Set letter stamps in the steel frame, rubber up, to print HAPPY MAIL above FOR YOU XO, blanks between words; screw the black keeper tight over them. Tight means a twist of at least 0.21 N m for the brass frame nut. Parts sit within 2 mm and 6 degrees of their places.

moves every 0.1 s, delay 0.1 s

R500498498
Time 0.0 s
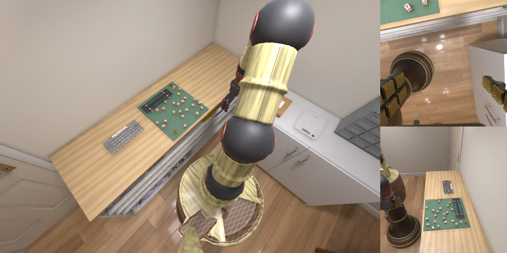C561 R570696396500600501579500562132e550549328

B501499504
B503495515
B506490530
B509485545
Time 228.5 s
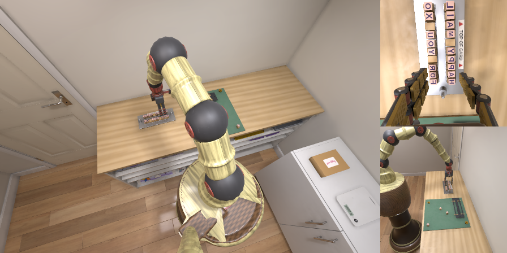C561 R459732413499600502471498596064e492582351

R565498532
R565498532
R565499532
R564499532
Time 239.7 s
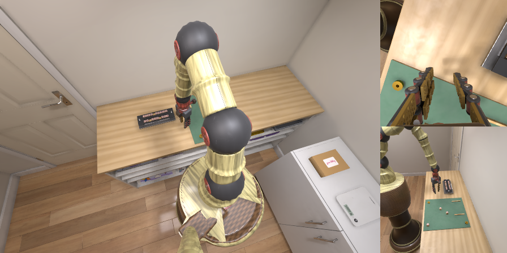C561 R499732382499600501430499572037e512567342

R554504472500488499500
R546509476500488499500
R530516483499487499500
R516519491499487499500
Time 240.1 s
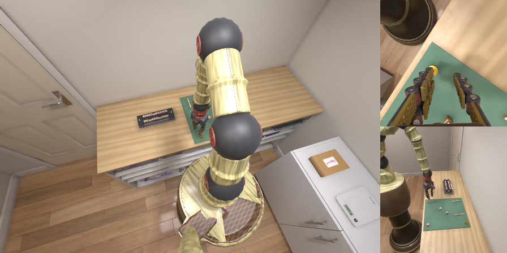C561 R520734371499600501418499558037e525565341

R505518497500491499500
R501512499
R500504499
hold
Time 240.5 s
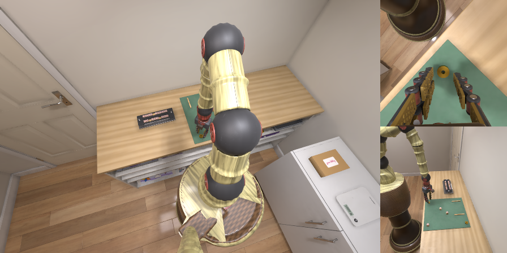C561 R524741369500600500412500547037e527570345

hold
R500499499
hold
hold
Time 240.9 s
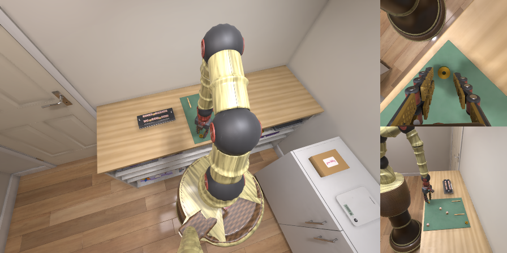C561 R525742369500600500412500547037e527571346

hold
hold
R499499498
hold
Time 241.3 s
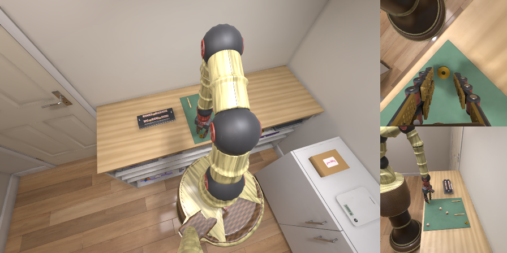C561 R525742369500600500412500547037e527571346

hold
hold
R500499499
R500501499
R500505499
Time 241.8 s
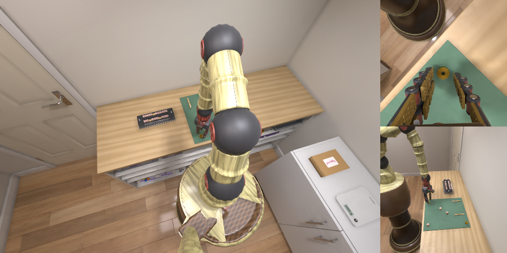C561 R524742369500600500412500547037e527571346

R500507498
R500508498
R500508499
R500509499
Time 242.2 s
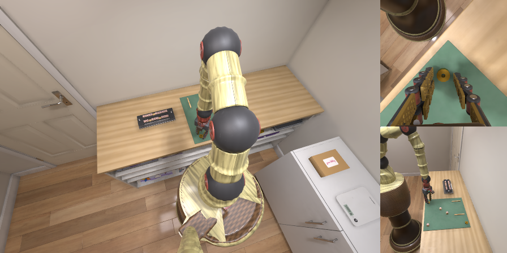C561 R524746369500600500412500547037e526574348

R500508499500500501485
R500505498
R500502499
R500500499
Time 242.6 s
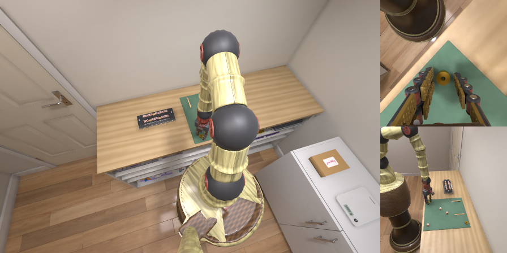C561 R524749369500600500412500547037e527577350

hold
hold
hold
R500490499
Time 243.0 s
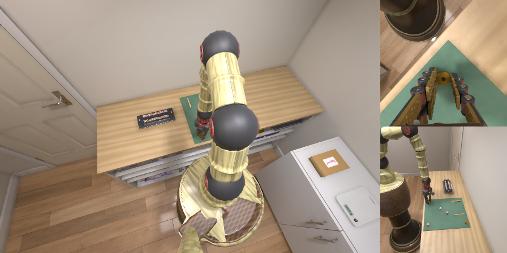C561 R524749369500600500412500547026e527577350

R499479499500500500496
R496464503500499500500
R489457507500496500500
R474463522500492500500
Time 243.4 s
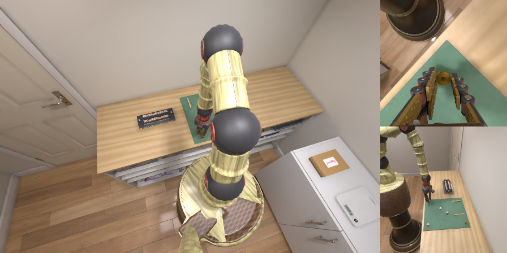C561 R523740370499600500411499547026e527571346

R459476534500488499500
R449489543499487499500
R446496545500487500500
R447499544500488501500
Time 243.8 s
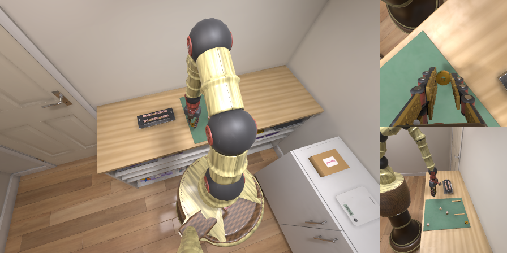C561 R507731384501600500405501532025e518566343

R449498543501488502500
R450497542501489502500
R450498541501490501500
R454501538501491501500
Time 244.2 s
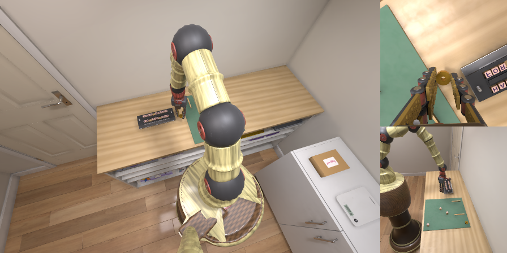C561 R487731401501600499401501517025e507572348

R460503533501492501500
R471507524501494501500
R481509516501495501500
R491510507
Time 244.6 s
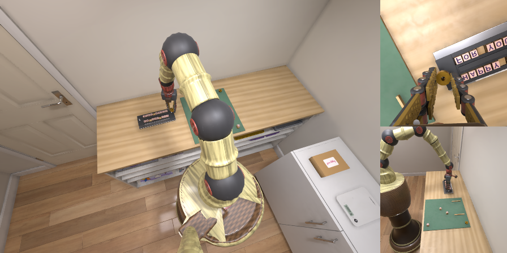C561 R473734413501600500400501506025e500581353

R497508503
R500504500
hold
hold
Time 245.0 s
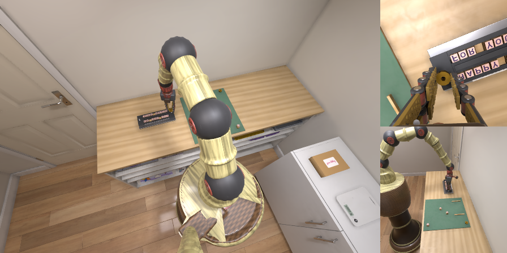C561 R471737415500600500400500505025e497585355

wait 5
R501499499
R502500499
R502502499
R501503499
